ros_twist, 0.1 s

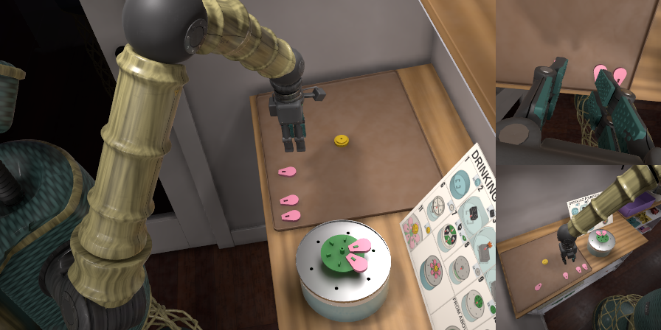R 658 -82 179, 0 -1 -100, -71 -70 0, 38. Base. Camera 90 -832 1142, 33 59 -74, 76 -63 -16

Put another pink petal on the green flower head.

twist: {linear: {x: 0.035, y: 0.095, z: -0.143}, angular: {x: -0.01, y: 0.00, z: 0.11}}
gripper: {position: 0.038}
cmd_vel: {linear: {x: 0.000, y: 0.000}, angular: {z: 0.00}}
